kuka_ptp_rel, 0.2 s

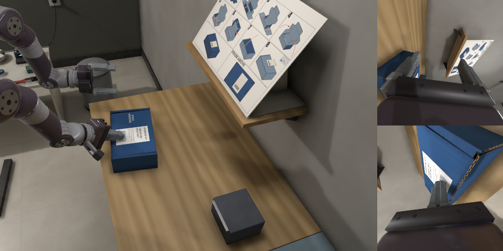R joints -54 51 36 70 46 -38 -109, 480 221 87, 77 31 -56, -52 -20 -83, 0. L joints 52 43 52 70 -66 -79 -75, 505 432 168, 97 -21 -9, 9 1 100, 94. Torso joints 752. Base. Camera 421 -530 846, 28 66 -69, 94 -34 5

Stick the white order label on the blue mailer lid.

R: PTP_REL {A1 0.03, A2 0.18, A3 -0.06, A4 -0.15, A5 -0.02, A6 0.03, A7 -0.01}
